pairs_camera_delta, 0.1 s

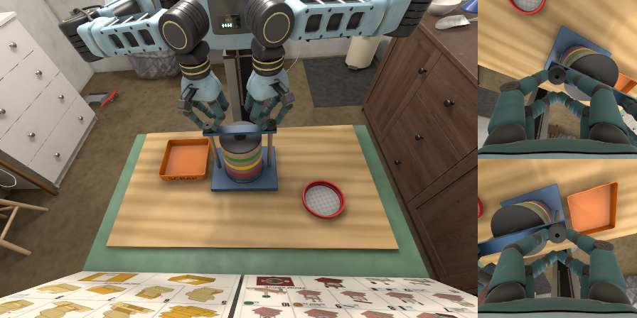R -73 -99 555, 9 59 81, -95 -18 24, 19, tips 19 -18 131, 19 18 131, -19 5 127, -19 -5 127. L 69 -102 541, 9 58 81, -92 37 -16, 19, tips 19 17 131, 19 -18 131, -19 -5 127, -19 6 127. Base. Camera 1404, -9 -58 -81

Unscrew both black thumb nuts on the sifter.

R: position x=-11 y=+1 z=+0 rotation rx=-3.3 ry=-21.2 rz=-29.5 grip=-15 thumb thumb_x=+0 thumb_y=+17 thumb_z=-7 index index_x=+0 index_y=-28 index_z=-13 middle middle_x=+0 middle_y=-14 middle_z=-7 ring ring_x=+0 ring_y=+14 ring_z=-7 | L: position x=-9 y=+6 z=-4 rotation rx=-3.3 ry=-21.2 rz=-29.5 grip=-14 thumb thumb_x=+0 thumb_y=-18 thumb_z=-8 index index_x=+0 index_y=+24 index_z=-11 middle middle_x=+0 middle_y=+13 middle_z=-8 ring ring_x=+0 ring_y=-14 ring_z=-8 | base forward=+0 left=+0 turn_left=+0.0
